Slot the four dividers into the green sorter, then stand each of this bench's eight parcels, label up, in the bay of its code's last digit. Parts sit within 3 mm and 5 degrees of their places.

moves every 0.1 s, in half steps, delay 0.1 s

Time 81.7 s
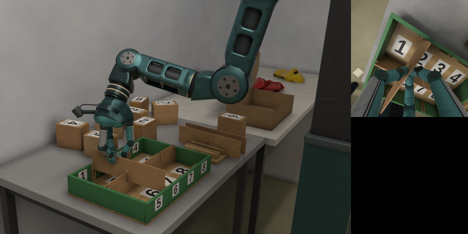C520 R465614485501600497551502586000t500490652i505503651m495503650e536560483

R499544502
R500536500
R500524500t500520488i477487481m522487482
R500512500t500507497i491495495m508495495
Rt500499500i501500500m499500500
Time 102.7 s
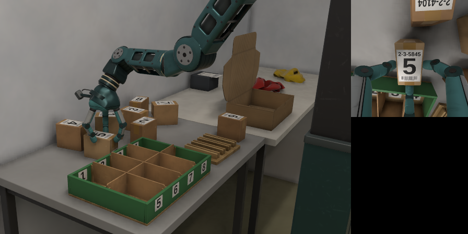C520 R450619536500600500578500562059t500462652i533519652m468519653e514548507

Rt500504499i493496498m506496498
Rt500507498i488493497m510494497
R500496500t500508498m511494497
R500478500
R499456497
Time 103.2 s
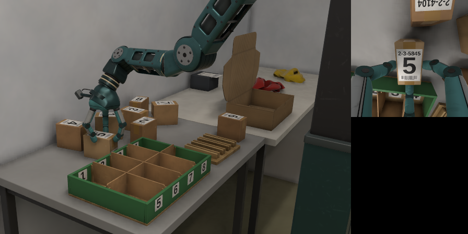C520 R450619536500600500578500562056t500463652i532518652m470517652e514548507

R504430486500502500500m509495497
R514416471
R525420449500504500500
R533436429500506500500
R542456406500506500500
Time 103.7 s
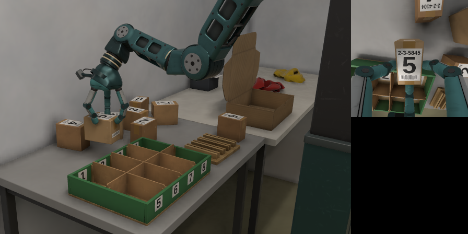C520 R453601529499600500580500561055t500463652i532518652m470517652e519552502

R548472391500506500500
R552488379498508499500
R554494376498510499500
R555498374500508500500
R555500374500508500500
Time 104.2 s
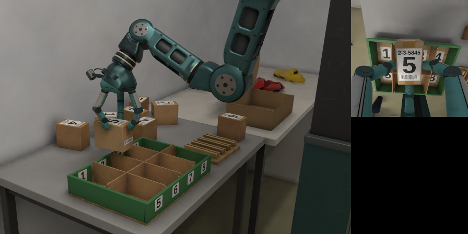C520 R467595499500600500584500555055t500463652i532518652m471517652e536560485

R557502375500508500500
R556504377498508499500i491493497m507496498
R551508388497506501500i491493497
R543514405i491493497
R529520435i491493497
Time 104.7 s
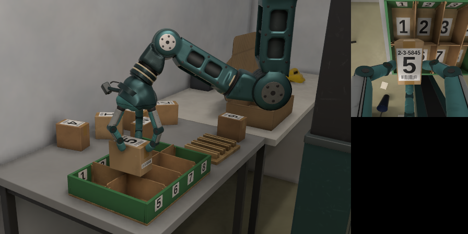C520 R481597468500600501587500549055t500463652i532518652m470517652e557562478

R514522466i491493497
R505516489500502500500i491493497
Ri491493497
Ri491493497
Ri491492497
